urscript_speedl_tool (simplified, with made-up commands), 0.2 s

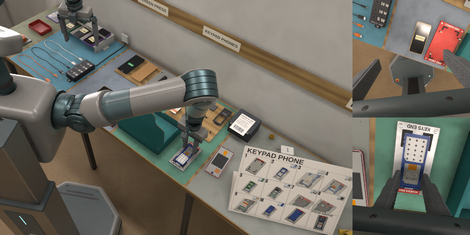R 122 1238 833, 0 100 0, -79 0 61, 41. L -378 931 1187, 0 100 0, 99 0 -16, 128. Base. Camera 1279, 4 77 63, 100 -5 0

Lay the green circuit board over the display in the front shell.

right: speedl(in_tool([-0.040, 0.018, -0.040, 0.01, -0.03, 0.00]), a=5)
right: rq_move(149)
left: speedl(in_tool([0.000, 0.000, 0.000, 0.00, 0.00, 0.00]), a=5)
left: rq_move(0)
set_base([0.000, 0.000, 0.00])
